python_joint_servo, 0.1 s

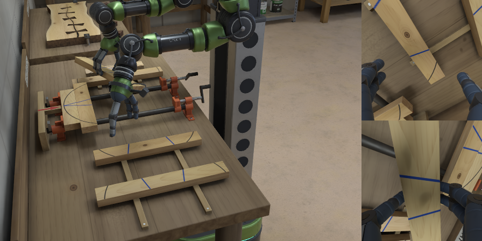R joints -13 -13 106 -5 -112 -14, 377 -150 127, 31 15 -94, 84 42 34, 49, tips 0 -33 145, 12 33 146, -12 33 146. L joints -4 -20 108 -41 -64 -114, 393 277 132, 8 8 -99, 62 78 11, 121, tips 0 70 145, 12 -69 147, -12 -69 146. Torso joints 816. Base. Camera 545 1368 799, -26 -81 -52, -95 31 -2
right.servo_j([-0.232, -0.228, 1.843, -0.088, -1.955, -0.247])
right.gripper.move(0.049)
right.move_thumb(0.000, -0.033, 0.145)
right.move_index(0.012, 0.033, 0.146)
right.move_middle(-0.012, 0.033, 0.146)
left.servo_j([-0.069, -0.341, 1.889, -0.717, -1.122, -1.989])
left.gripper.move(0.121)
left.move_thumb(0.000, 0.070, 0.145)
left.move_index(0.012, -0.069, 0.147)
left.move_middle(-0.012, -0.069, 0.146)
torso.move(0.816)
base.move(0.000, 0.000, 0.000)

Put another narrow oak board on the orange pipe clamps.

right.servo_j([-0.425, -0.141, 1.766, 0.071, -1.967, 0.198])
right.gripper.move(0.034)
right.move_thumb(0.000, -0.008, 0.137)
right.move_index(0.012, 0.012, 0.141)
right.move_middle(-0.012, 0.012, 0.141)
left.servo_j([0.158, -0.342, 1.897, -0.680, -1.135, -2.026])
left.gripper.move(0.122)
left.move_thumb(0.000, 0.069, 0.146)
left.move_index(0.012, -0.069, 0.146)
